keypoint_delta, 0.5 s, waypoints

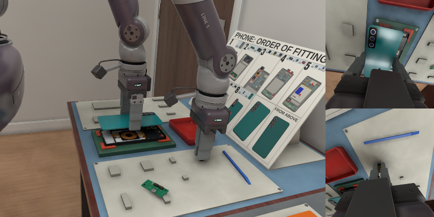R 122 341 575, 0 100 1, 26 1 -97, 10. L -60 315 678, -1 100 0, 37 0 -93, 77. Base. Camera 362, 3 38 92, 100 -8 0

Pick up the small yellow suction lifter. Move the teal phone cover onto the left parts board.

R500500500502500491498500509 L440500632498500508502499493 B500500500
